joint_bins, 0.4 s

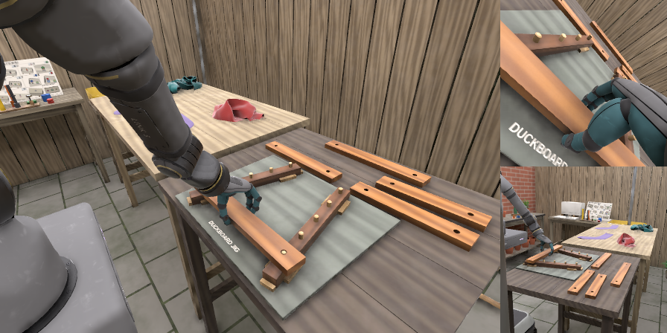R joints 55 37 59 140 49 -32 -66, 424 30 43, 0 0 -100, 100 -1 0, 44, tips 12 10 105, 17 66 105, 3 67 106. Torso joints 533. Base. Camera 196 -360 419, 49 72 -50, 81 -59 -6

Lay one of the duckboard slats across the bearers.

117 101 123 98 204 161 69 141 128 128 128 128 128 128 128 128 128 128 128 128 128
